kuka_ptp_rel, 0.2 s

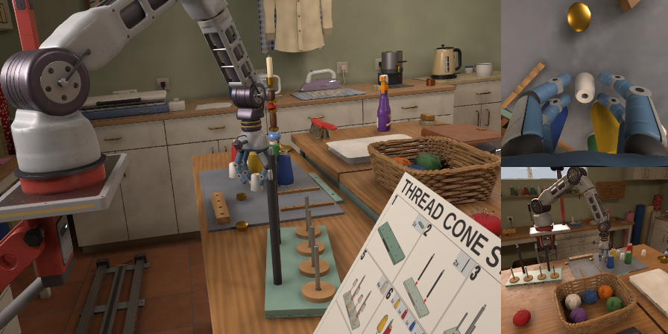R joints -41 56 97 0 27 -100, 654 384 44, 1 0 -100, -78 62 0, 40, tips 19 -28 147, 18 28 147, -18 28 147, -18 -29 147. Torso joints 523. Base. Camera 487 -947 458, 11 96 -27, 99 -14 -8

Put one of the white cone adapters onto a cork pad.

PTP_REL {A1 0.00, A2 1.09, A3 -0.60, A4 -0.01, A5 -0.33, A6 -0.01}
GRIP(30.9)
SET_thumb({thumb_x 0.0, thumb_y 5.1, thumb_z -1.5})
SET_index({index_x 0.0, index_y -5.9, index_z -1.4})
SET_middle({middle_x 0.0, middle_y -5.9, middle_z -1.4})
SET_ring({ring_x 0.0, ring_y 5.9, ring_z -1.4})
